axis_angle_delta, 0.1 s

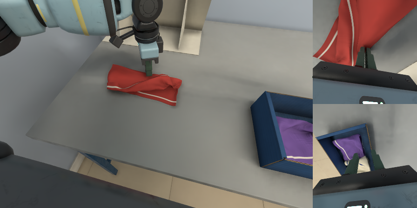R 512 -270 147, 1 1 -100, 100 0 1, 35. L 586 134 22, -1 -1 -100, 91 42 -1, 4. Base. Head 14 55. Camera 230 18 362, 56 14 -82, 24 -97 0

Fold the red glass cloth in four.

right position: 0.0 0.0 0.0
left position: 0.0 0.0 -0.4; rotation: -0.18 -0.20 0.96 0.1; gripper: 0.7
base: 0.0 0.0 0.0
